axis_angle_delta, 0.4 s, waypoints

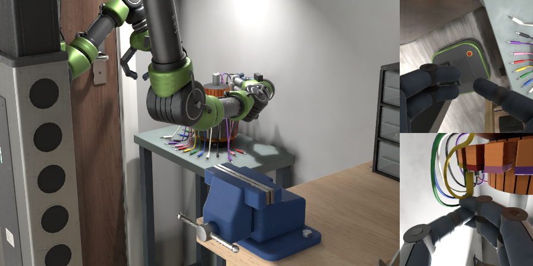R 594 123 199, 29 96 3, -96 29 0, 0, tips 0 1 141, 12 1 144, -12 -1 145. L 334 272 209, -18 8 -98, 86 -47 -19, 13, tips 0 16 130, 12 -14 131, -12 -14 131. Base. Camera -618 -1354 672, 55 77 -32, 81 -59 -1

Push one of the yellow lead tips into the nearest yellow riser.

right position: -0.3 0.0 -0.8; rotation: -0.88 0.44 -0.18 0.6; thumb: 0.0 2.1 -1.4; index: 0.0 -1.7 -1.0; middle: 0.0 -1.9 -1.1
left position: 0.0 0.0 0.0; rotation: 0.78 -0.52 -0.34 0.1; gripper: 1.3; thumb: 0.0 0.0 0.0; index: 0.0 0.0 0.0; middle: 0.0 0.0 0.0
base: 0.0 0.0 0.0
